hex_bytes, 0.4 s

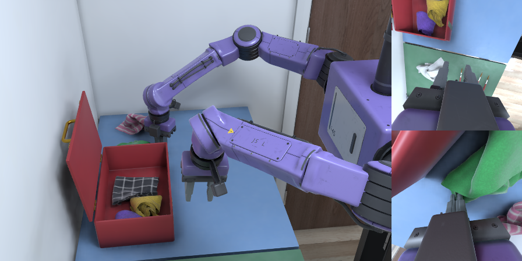R -133 876 1159, -1 100 0, -91 -1 42, 4. L -4 668 711, -13 98 18, 99 11 10, 39. Base. Camera 890, -1 57 82, 100 2 0

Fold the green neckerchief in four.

7E37E87668137F5804FB48128318098077C9808961800800800
